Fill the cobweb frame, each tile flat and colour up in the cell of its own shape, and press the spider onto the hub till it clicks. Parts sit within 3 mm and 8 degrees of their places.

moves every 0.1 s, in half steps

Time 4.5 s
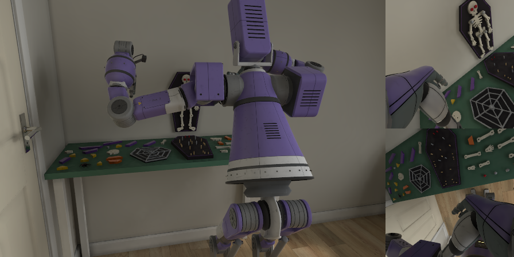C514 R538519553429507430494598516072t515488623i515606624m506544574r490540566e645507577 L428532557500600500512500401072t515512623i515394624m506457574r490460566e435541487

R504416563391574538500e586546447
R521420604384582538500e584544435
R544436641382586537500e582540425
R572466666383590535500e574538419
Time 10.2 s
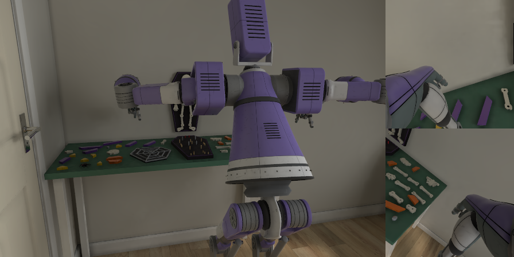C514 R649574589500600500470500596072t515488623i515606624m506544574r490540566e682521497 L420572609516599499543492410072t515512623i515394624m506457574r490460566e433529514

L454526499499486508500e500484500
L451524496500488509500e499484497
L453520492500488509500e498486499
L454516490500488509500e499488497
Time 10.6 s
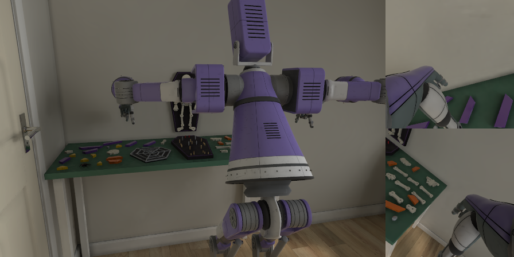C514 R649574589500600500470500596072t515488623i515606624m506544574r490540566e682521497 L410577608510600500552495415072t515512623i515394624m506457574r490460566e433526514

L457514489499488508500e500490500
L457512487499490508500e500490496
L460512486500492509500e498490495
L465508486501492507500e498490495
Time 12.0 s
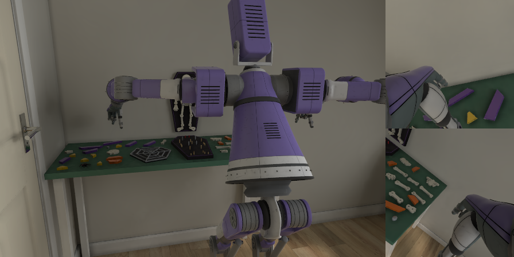C514 R649574589500600500470500596072t515488623i515606624m506544574r490540566e682521497 L394581603500600500562500422072t515512623i515394624m506457574r490460566e433522513

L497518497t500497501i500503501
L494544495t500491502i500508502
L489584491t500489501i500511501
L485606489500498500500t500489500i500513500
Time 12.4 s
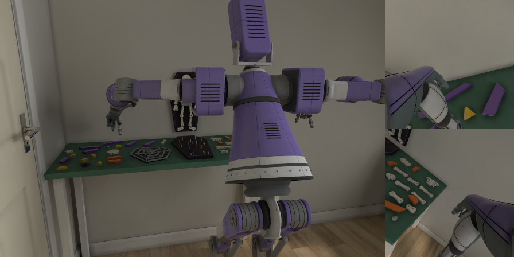C514 R649574589500600500470500596072t515488623i515606624m506544574r490540566e682521497 L392593601500600500562500422056t515502625i515405626m506457574r490460566e433524514

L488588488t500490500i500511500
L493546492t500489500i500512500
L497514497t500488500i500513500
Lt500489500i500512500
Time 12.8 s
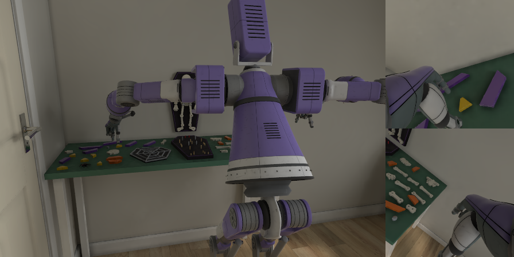C514 R649574589500600500470500596072t515488623i515606624m506544574r490540566e682521497 L391602600500600500563500422034t515488625i515422625m506457574r490460566e433528516

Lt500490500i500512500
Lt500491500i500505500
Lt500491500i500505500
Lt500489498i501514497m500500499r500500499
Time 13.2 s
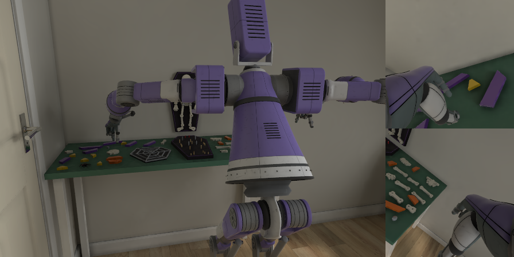C514 R649574589500600500470500596072t515488623i515606624m506544574r490540566e682521497 L391602600500600500563500422018t515477625i516431625m506457574r490460566e433528516

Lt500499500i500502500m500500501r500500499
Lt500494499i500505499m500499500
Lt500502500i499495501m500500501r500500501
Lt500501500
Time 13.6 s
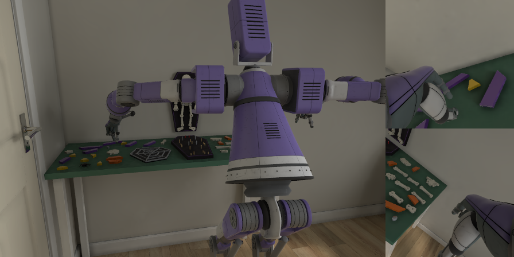C514 R649574589500600500470500596072t515488623i515606624m506544574r490540566e682521497 L391602600500600500563500422013t515473624i516434625m506456574r490460566e433528516

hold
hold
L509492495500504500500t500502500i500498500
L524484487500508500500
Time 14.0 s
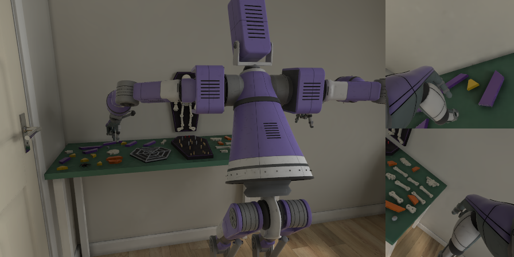C514 R649574589500600500470500596072t515488623i515606624m506544574r490540566e682521497 L392602600500600500562500421015t515475624i515432625m506457575r490460566e433528515

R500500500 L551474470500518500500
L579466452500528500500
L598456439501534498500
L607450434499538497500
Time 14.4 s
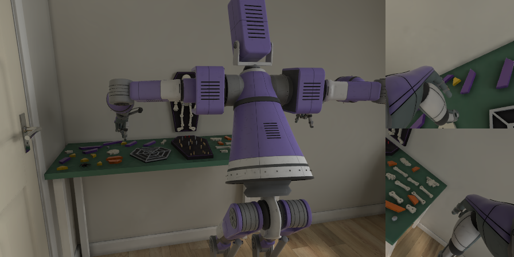C514 R649574589500600500470500596072t515488623i515606624m506544574r490540566e682521497 L409594589500600501544501410017t515476624i515431625m506457575r490460566e431524499

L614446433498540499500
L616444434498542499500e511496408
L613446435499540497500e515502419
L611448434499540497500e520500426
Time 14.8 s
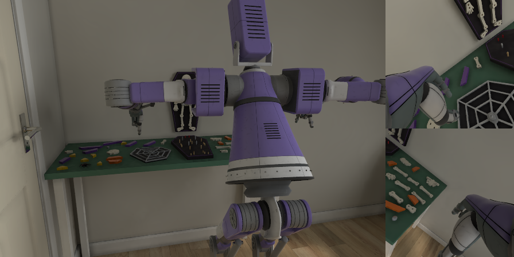C514 R649574589500600500470500596072t515488623i515606624m506544574r490540566e682521497 L433582575499600501516501401017t515476624i515431625m506457575r490460566e434523479

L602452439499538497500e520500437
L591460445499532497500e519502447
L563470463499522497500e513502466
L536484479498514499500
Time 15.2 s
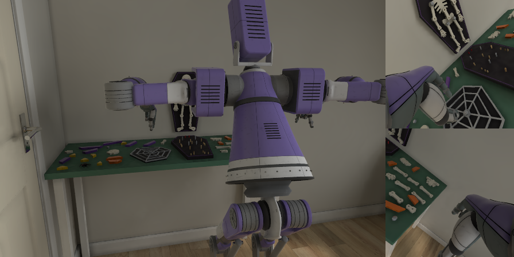C514 R649574589500600500470500596072t515488623i515606624m506544574r490540566e682521497 L449574566499600501496501400017t515476624i515431625m506457575r490460566e438523468

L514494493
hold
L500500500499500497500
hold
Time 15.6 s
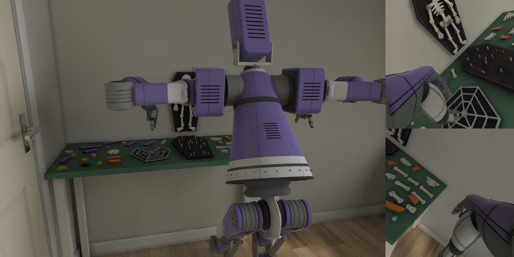C514 R649574589500600500470500596072t515488623i515606624m506544574r490540566e682521497 L451574565500600500495500400017t515476624i515431625m506457575r490460566e438523467

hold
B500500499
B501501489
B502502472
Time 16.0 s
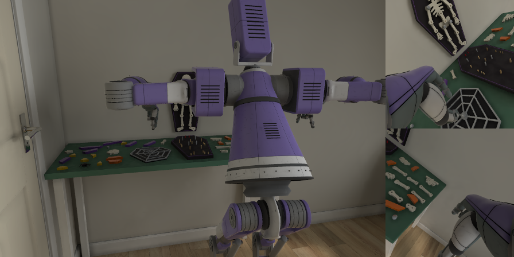C514 R651574588500600500472500596072t515488623i515606624m506544574r490540566e682521496 L452574567500600500493500400017t515476624i515431625m506457575r490460566e438523469

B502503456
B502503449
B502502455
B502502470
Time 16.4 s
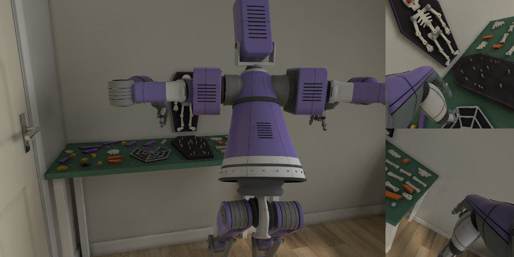C514 R661574576500600500484500599072t515488623i515606624m506544574r490540566e681521480 L461574581500600500480500402017t515476624i515431625m506457575r490460566e435523486

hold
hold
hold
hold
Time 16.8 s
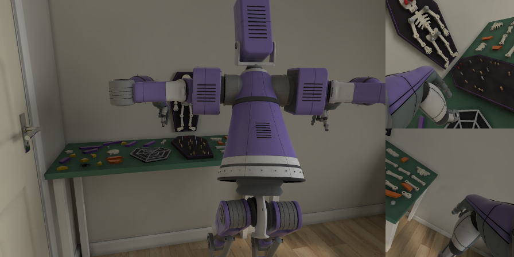C514 R663574575500600500487500599072t515488623i515606624m506544574r490540566e680521478 L463574583500600500478500402017t515476624i515431625m506457575r490460566e435523489

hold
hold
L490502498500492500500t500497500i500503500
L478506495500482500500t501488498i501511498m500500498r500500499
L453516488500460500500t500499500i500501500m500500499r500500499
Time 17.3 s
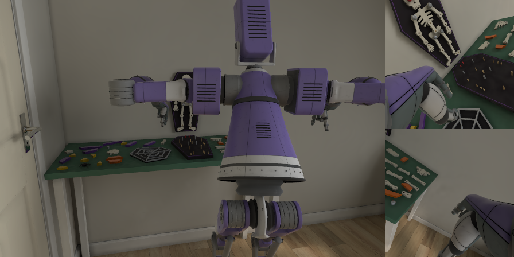C514 R663574575500600500487500599072t515488623i515606624m506544574r490540566e680521478 L461574583500600500484500401011t515472624i516435625m506457574r490460566e435523487

L426526480500438500500t501492498i501508498
L409532474500424500500t499504501i499496501m500500501r500500501e511508466
L402532473500418500500r500500501e509514480
L397534475499414502500e502510490
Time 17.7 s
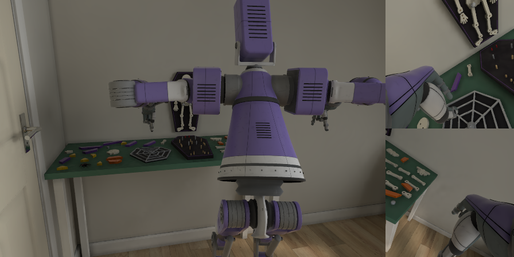C514 R663574575500600500487500599072t515488623i515606624m506544574r490540566e680521478 L443580578501600500535500406010t515471624i516435625m506457574r490460566e437524481

L392536473499412502500e499512502
L393534474501412503500e494508517
L396534473499412502500e490508526
L398534474499414502500e487506538
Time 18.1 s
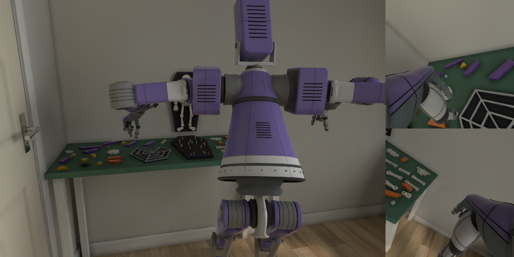C514 R663574575500600500487500599072t515488623i515606624m506544574r490540566e680521478 L421588572501600501585500447013t515473624i515434625m506457574r490460566e436526483

L396534473499412502500e485504548
L393524474499412502500e487500558
L395512475497412501500e489502563
L396510473497412501500
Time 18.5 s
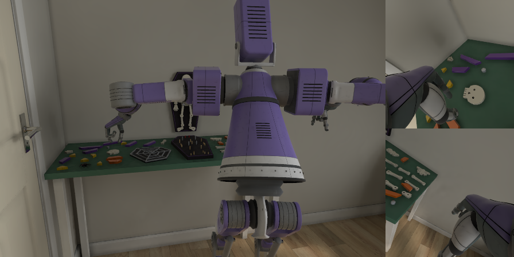C514 R663574575500600500487500599072t515488623i515606624m506544574r490540566e680521478 L398593565501600501600499508013t515473624i515434625m506457574r490460566e434527494

L400514474499414502500
L410528477499422502500
L427538482498438499500
L454536490500460500500
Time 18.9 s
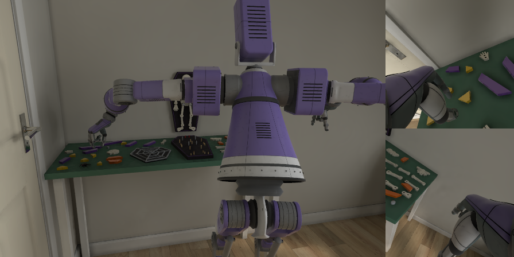C514 R663574575500600500487500599072t515488623i515606624m506544574r490540566e680521478 L379599560501600500580499560013t515473624i515434625m506457574r490460566e432525512

L477528496499480502500
hold
L500506500
hold
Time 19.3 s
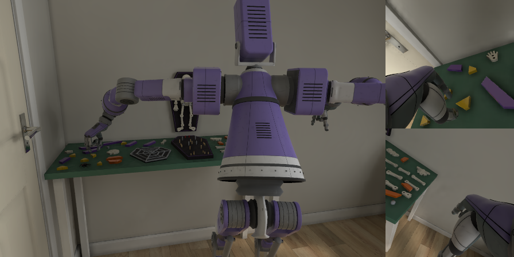C514 R663574575500600500487500599072t515488623i515606624m506544574r490540566e680521478 L376603559500600500574500567013t515473624i515434625m506457574r490460566e433525517

hold
L492506512502506501500t500501500
L485514519502510501500
L485524519500510500500
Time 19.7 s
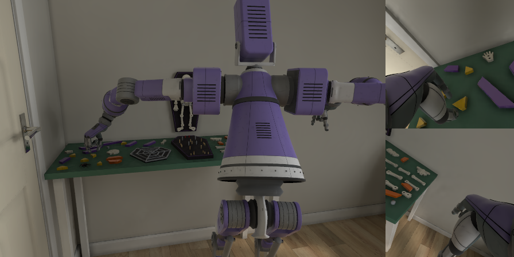C514 R663574575500600500487500599072t515488623i515606624m506544574r490540566e680521478 L375604562500600500577500564014t515474624i515434625m506457574r490460566e433526520

L490528513500508500500i500499500
L495526506
L499520502t501498500i500502500
L500512500t500496500i500504500
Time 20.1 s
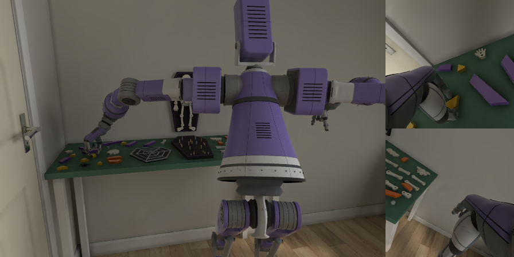C514 R663574575500600500487500599072t515488623i515606624m506544574r490540566e680521478 L373609563500600500579500561014t515473624i515433625m506457574r490460566e434527524

L499506502t500496500i500504500
L500502500t500496500i500505500
Lt500499500i500502500
Lt501494499i501507498m500500498r500500498
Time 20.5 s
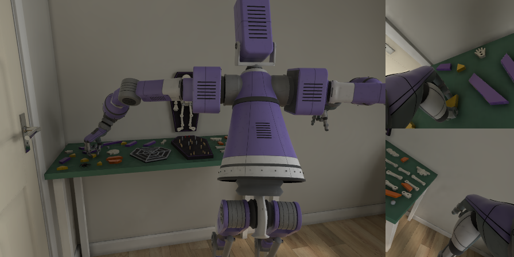C514 R663574575500600500487500599072t515488623i515606624m506544574r490540566e680521478 L373610563500600500579500561009t515471624i515437626m506457574r490460566e434527525

Lt501488497i501512496m500500497r500500497
L500492500t501486496i502513496m500500497r500500497
L500482500t501485496i502514496m500500497r500500497
L500470500m500500497r500500497
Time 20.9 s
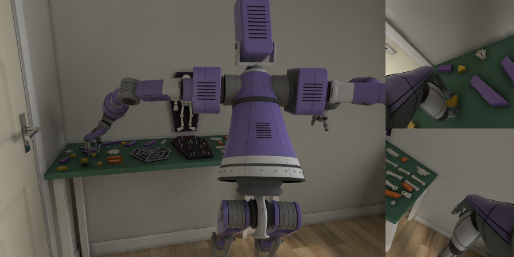C514 R663574575500600500487500599072t515488623i515606624m506544574r490540566e680521478 L374608563500600500579500561007t515470624i515438625m506456570r490460562e434527524

L500466500m500500497r500500497
L500476500m500500497r500500497
hold
Lm500500497r500499497
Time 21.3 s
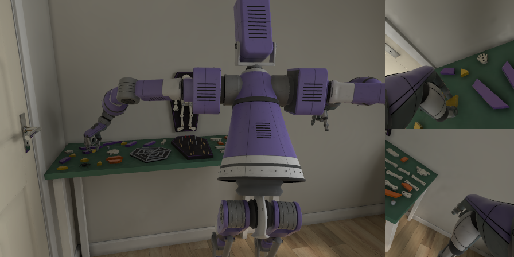C514 R663574575500600500487500599072t515488623i515606624m506544574r490540566e680521478 L374603563500600501579500561007t515470624i515438626m507456567r490460559e433526521

hold
L500498500m500500497
L508488501500506500500m500499498r500499499
L520480505500516500500
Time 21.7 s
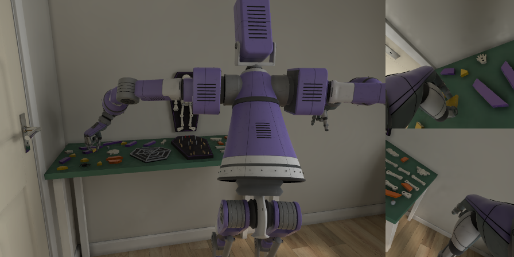C514 R663574575500600500487500599072t515488623i515606624m506544574r490540566e680521478 L375602564500600500581500559008t515469624i515438626m507456564r490458556e433525520

L544482509500538500500
L566488514500558500500
L586492519500572500500
L594498521501576498500
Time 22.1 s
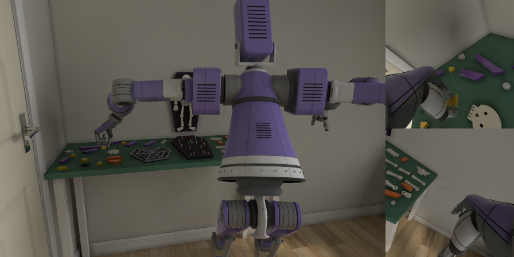C514 R663574575500600500487500599072t515488623i515606624m506544574r490540566e680521478 L390599567499600500598501519008t515469624i515438626m507455563r490458556e432525505

L600500521501582498500e504500427
L596502521501580498500e508502438
L598502522499582497500e509500445
L598502522499582497500
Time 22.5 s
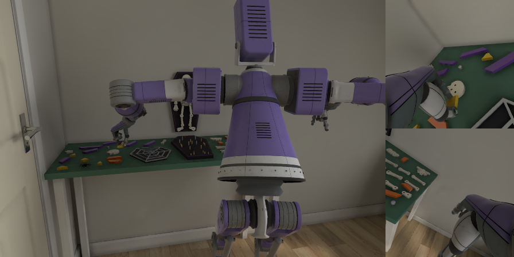C514 R663574575500600500487500599072t515488623i515606624m506544574r490540566e680521478 L410599572500600500592500460008t515469624i515438626m507455563r490458556e434525492

L596502521501580498500
L598502520501582498500
L598504520501584498500e505492485
L592506520499578497500
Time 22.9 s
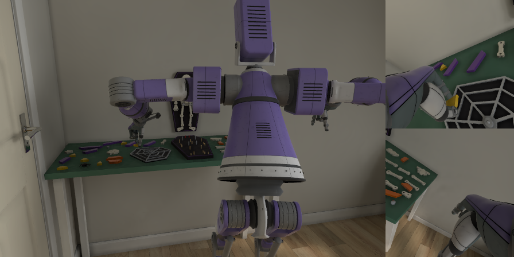C514 R663574575500600500487500599072t515488623i515606624m506544574r490540566e680521478 L431600576500600500553500415008t515469624i515438626m507455563r490458556e435523486

L584512518499570497500
L570516516501558498500
L543516511501538498500
L520512505500516500500
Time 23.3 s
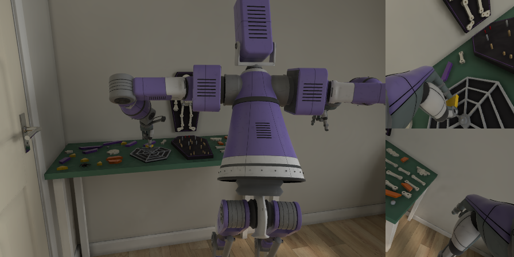C514 R663574575500600500487500599072t515488623i515606624m506544574r490540566e680521478 L443602579500600500521500402008t515469624i515438626m507455563r490458556e435520489

L505508502
L502504501501502498500
hold
L498500499
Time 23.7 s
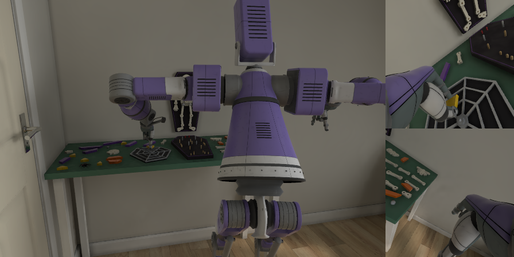C514 R663574575500600500487500599072t515488623i515606624m506544574r490540566e680521478 L444603579501600500518500402008t515469624i515438626m507455563r490458556e434520490

hold
L500502500500498500500
L498508499498498499500
L496516498498498499500
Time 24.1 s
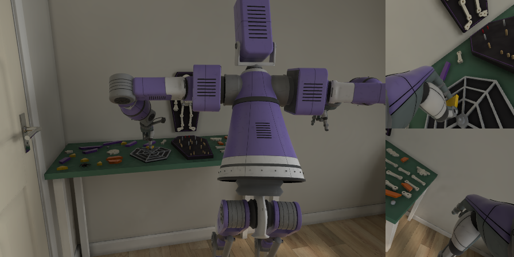C514 R663574575500600500487500599072t515488623i515606624m506544574r490540566e680521478 L443604579501600499519499402008t515469624i515438626m507455563r490458556e434521490

L496520498
L500518500500498500500t501489497i502511497m500500499r500499500
Lt500496499i500504499m500500499
L500504500t500501500i500499500m500500501r500501500
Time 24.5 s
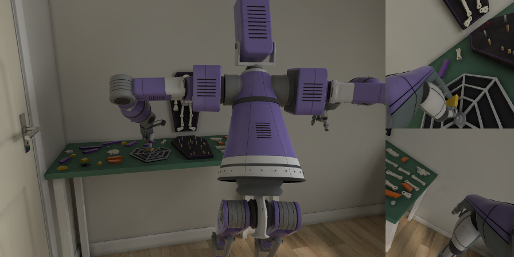C514 R663574575500600500487500599072t515488623i515606624m506544574r490540566e680521478 L443607579501600499520499402008t515469624i515437626m507455563r490457556e434521492

Lt500502500m500500501r500501500
Lt500503500i500499499
hold
L500500500497500501500
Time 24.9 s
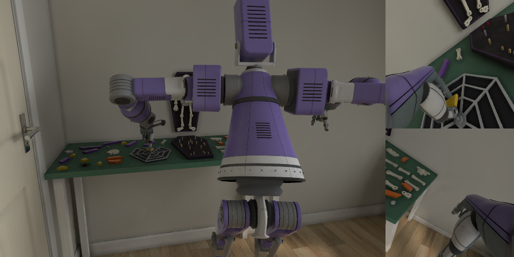C514 R663574575500600500487500599072t515488623i515606624m506544574r490540566e680521478 L443607579501600499520499402010t515470624i515434625m507455564r490458556e434521492

L497494501484500497500t500503500
L497486503471500496500t500504500
L501488498471500496500t500503501
L504494491477500496500t500500501m500499503r500501504
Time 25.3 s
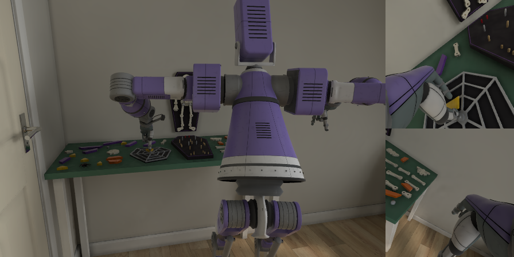C514 R663574575500600500487500599072t515488623i515606624m506544574r490540566e680521478 L443605578504598482520482404014t515474624i515435625m507455564r490458556e433520497

L504498486488500497500t500498500m500499504r500501505
L501498487m500500505r500501506
L499492493m500502506r500501505e501504483
L495484498r500500504
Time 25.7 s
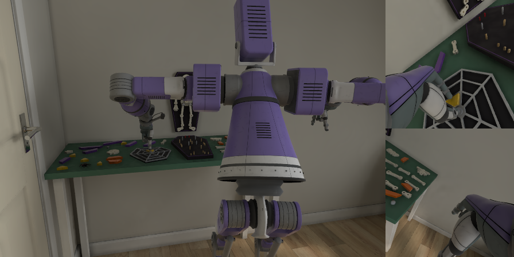C514 R663574575500600500487500599072t515488623i515606624m506544574r490540566e680521478 L443605576505598479520478404012t515472624i515435625m507456570r490460563e433520496

L484478497m499501504
L476476496
L482482496m500500502r500500501
hold
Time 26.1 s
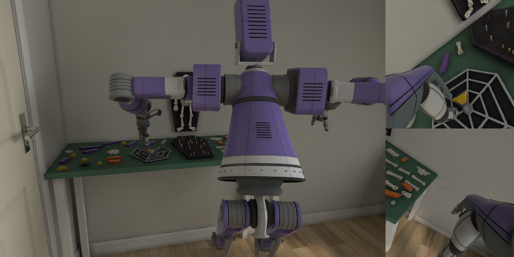C514 R663574575500600500487500599072t515488623i515606624m506544574r490540566e680521478 L440600575505598479520478404011t515472624i515435625m506457574r490459566e434520493

hold
hold
L489500495499500502500t500501500i500499500
L475498487500500504500
L445498466502500510500t500501500
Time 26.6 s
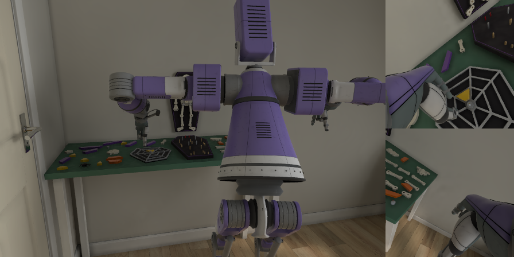C514 R663574575500600500487500599072t515488623i515606624m506544574r490540566e680521478 L436600573502598479520479404012t515472624i515434625m507457574r490459566e434519492

L417498450502498516500
L396500438501498518500e515488447
L387500434500498520500e516490450
L381500429501498522500e516492455
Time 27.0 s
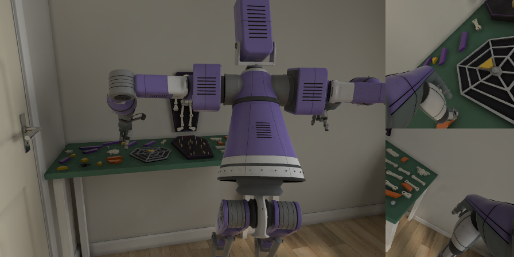C514 R663574575500600500487500599072t515488623i515606624m506544574r490540566e680521478 L413600560489597479524482405012t515473624i515434625m507457574r490459566e437516482

L383500428501498522500
L384502430501496522500
L383502429501496522500e508498482
L384500430499498522500e506506487
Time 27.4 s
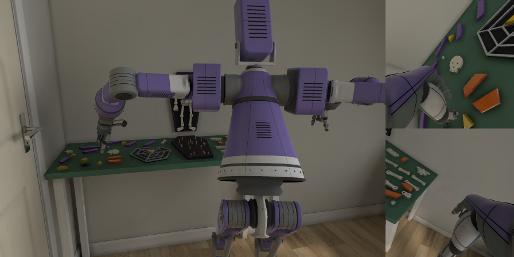C514 R663574575500600500487500599072t515488623i515606624m506544574r490540566e680520478 L388600544474594479529487405012t515473624i515434625m507457574r490459566e439515476

L381500429499498522500e502510495
L384502432501498522500e497520501
L384506432500498524500e497534503
L397510440499498522500e494544508
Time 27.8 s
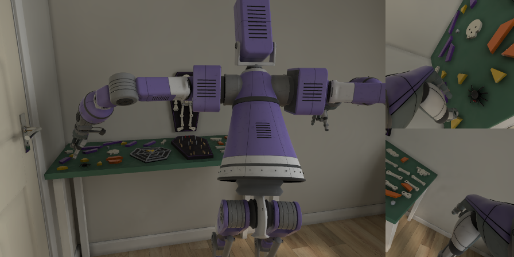C514 R663574575500600500487500599072t515488623i515606624m506544574r490540566e680521478 L363600529460589479532492406012t515473624i515434625m507457574r490459566e439519476

L417514451497498516500e494550513
L450512471498500510500e499538508
L477510487499500506500e497520507
L493506497
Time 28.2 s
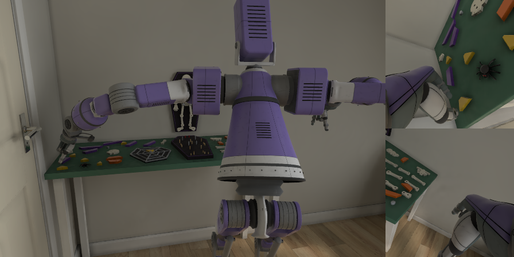C514 R663574575500600500487500599072t515488623i515606624m506544574r490540566e680521478 L353603523455586477533493406012t515473624i515434625m507457574r490459566e439527477

hold
L499500502
hold
hold
L502508501500498500500
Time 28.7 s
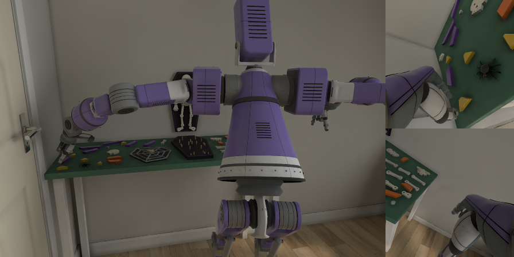C514 R663574575500600500487500599072t515488623i515606624m506544574r490540566e680521478 L353603524455586477533493406012t515473624i515434625m507457574r490459566e439528478

L503516499501496498500
L503522499501496498500
L502526501500496500500
L502526501
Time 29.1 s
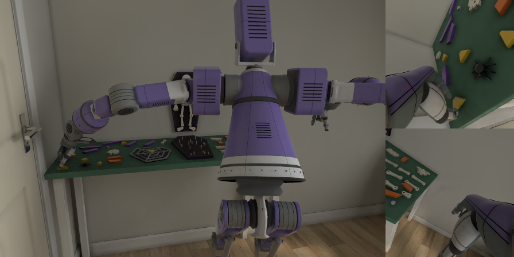C514 R663574575500600500487500599072t515488623i515606624m506544574r490540566e680521478 L353608524456586476536493407012t515473624i515434625m507457574r490459566e438528479

L500520500t500497500i500502500
L500512500t500495500i500504500
L500506500
Lt500496500i500504500
